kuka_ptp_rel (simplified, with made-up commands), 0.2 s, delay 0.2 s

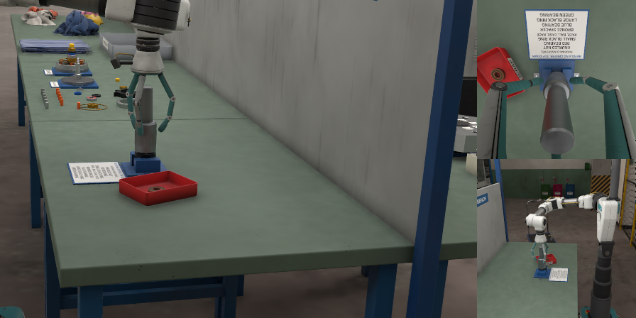R joints 84 27 -95 98 -98 83 -164, 459 -9 120, 0 0 -100, 56 83 0, 64, tips 0 -39 199, 33 19 199, -33 19 200. Torso joints 420. Base. Camera -57 -1966 610, 36 89 -27, 93 -36 5

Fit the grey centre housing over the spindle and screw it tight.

PTP_REL {A1 -0.21, A2 0.03, A3 0.28, A4 0.07, A5 -0.15, A6 0.18, A7 5.96}
GRIP(34.8)
SET_thumb({thumb_x 0.0, thumb_y 8.9, thumb_z -2.9})
SET_index({index_x -11.8, index_y -6.8, index_z -3.3})
SET_middle({middle_x 11.3, middle_y -6.9, middle_z -3.8})
